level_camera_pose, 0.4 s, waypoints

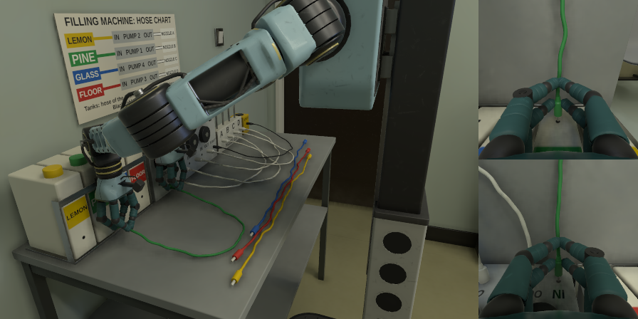R -218 446 937, 5 100 -2, -39 0 -92, 0, tips 19 -3 130, 19 6 132, -19 12 130, -19 -11 130. L -309 445 727, 5 100 -2, -41 0 -91, 0, tips 19 5 131, 19 -5 131, -19 -12 130, -19 11 130. Base. Camera 501, -2 37 93, 100 5 0
R446611484505600498461500408000t500500500i500500500m500500500r500500500 L423611432505600498459500409000t500500500i500500500m500500500r500500500 B500500500

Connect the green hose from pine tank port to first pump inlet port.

R444611485504600498461500408000t500531476i500455457m500457463r500543464 L421611432505600498460500408000t500466474i500545457m500544464r500456463 B500501500
